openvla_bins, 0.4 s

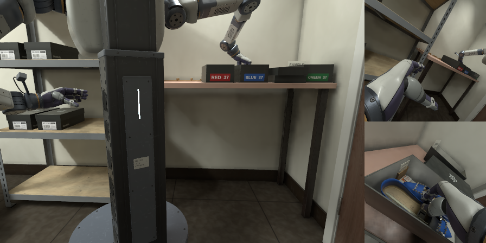R 381 -285 1287, 8 95 30, 99 -11 9, 0, tips 15 41 124, 24 53 125, 6 54 125, -11 43 56, -22 42 51. L -426 -96 866, 95 19 23, 10 53 -84, 96, tips 15 12 123, 21 -106 124, 4 -106 125, -13 -107 122, -28 -104 102. Base. Camera 854, 0 -98 -21

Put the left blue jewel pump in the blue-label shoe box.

125 124 127 128 128 128 0 122 92 150 132 148 138 129 145 137 128 128 128 128 128 128 128 128 128 128 128 128 255 128 128 128 128 128 128 128 128 128 128 128 128 128 128 128 128 128 128
